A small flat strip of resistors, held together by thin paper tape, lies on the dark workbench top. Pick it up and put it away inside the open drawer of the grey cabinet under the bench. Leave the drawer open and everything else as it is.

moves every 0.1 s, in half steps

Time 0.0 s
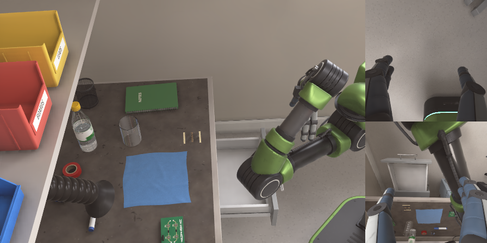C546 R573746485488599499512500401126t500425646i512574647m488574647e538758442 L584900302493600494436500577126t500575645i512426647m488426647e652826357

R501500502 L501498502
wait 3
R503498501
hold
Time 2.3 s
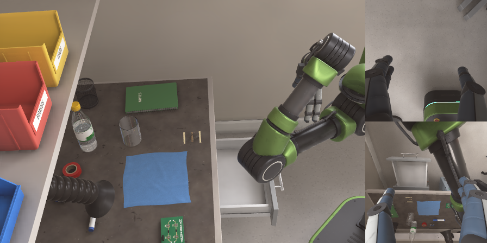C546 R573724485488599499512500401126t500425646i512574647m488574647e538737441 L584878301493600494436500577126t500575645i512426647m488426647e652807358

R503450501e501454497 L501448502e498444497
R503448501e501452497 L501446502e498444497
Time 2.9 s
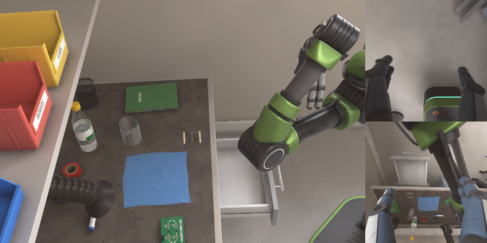C546 R573711485488599499512500401126t500425646i512574647m488574647e538724441 L584865301493600494436500577126t500575645i512426647m488426647e652794358

R503446501e501450497 L503444501e498442497
R504444502e501450497 L501444502e498442497
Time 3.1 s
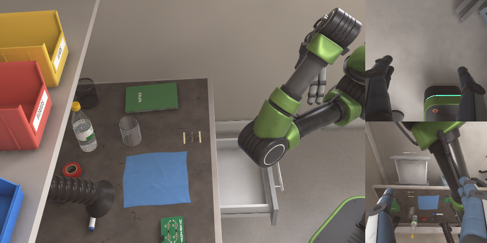C546 R573707485488599499512500401126t500425646i512574647m488574647e538719441 L584860301493600494436500577126t500575645i512426647m488426647e652789358

R504446502e501452497 L501446502e498442497
R501444502e501450497 L501444502e498442497
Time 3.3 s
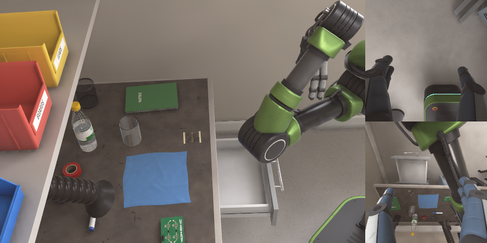C546 R573702485488599499512500401126t500425646i512574647m488574647e538714441 L584856301493600494436500577126t500575645i512426647m488426647e652785358

R501446502e501452497 L501444502e498442497
R501446502e501452497 L501444502e498442497
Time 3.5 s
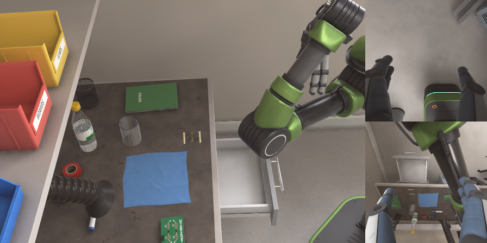C546 R573698485488599499512500401126t500425646i512574647m488574647e538710441 L584851301493600494436500577126t500575645i512426647m488426647e652780358

R501446502e501452497 L501444502e498442497
R503446501e501452497 L501444502e498442497
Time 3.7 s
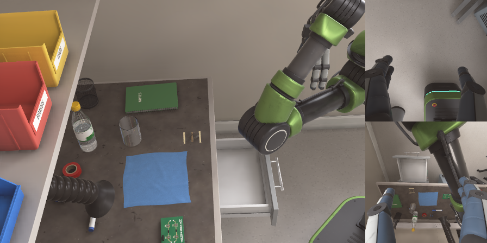C546 R573694485488599499512500401126t500425646i512574647m488574647e538705441 L584848301493600494436500577126t500575645i512426647m488426647e652776358

R503448501e501452497 L501446502e498442497
R504448502e501454497 L501448502e498442497
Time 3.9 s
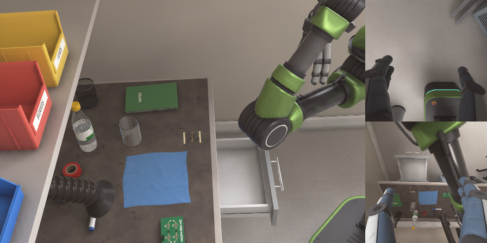C546 R573689485488599498512500401126t500425646i512574647m488574647e538701441 L584842301493600494436500577126t500575645i512426647m488426647e652772358

R502452503e501458497 L503452501e497442495
R501460502e501464497 L503458501e496440493
